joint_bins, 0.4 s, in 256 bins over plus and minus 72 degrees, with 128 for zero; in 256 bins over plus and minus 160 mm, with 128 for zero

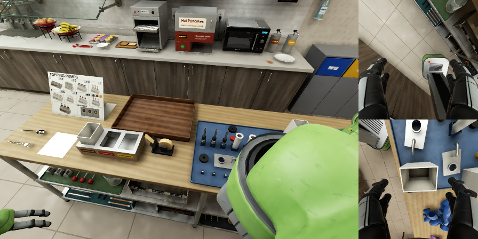R joints 96 26 42 48 114 155 69, 29 -728 203, 0 0 -100, 64 -77 0, 126, tips 18 -71 147, 18 71 147, -18 71 147, -18 -71 147. L joints 17 -20 88 45 61 -149 134, 470 316 189, 0 0 -100, 0 -100 0, 126, tips 18 74 147, 18 -74 147, -18 -74 147, -18 74 147. Torso joints 835. Base. Head -35 45. Camera 98 -49 804, 58 -41 -71, -57 -82 0

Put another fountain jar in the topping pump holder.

127 127 117 133 142 110 142 254 128 128 128 128 128 128 128 128 128 128 128 128 128 128 128 128 128 128 128 255 128 128 128 128 128 128 128 128 128 128 128 128 129 128 128 128 128 128
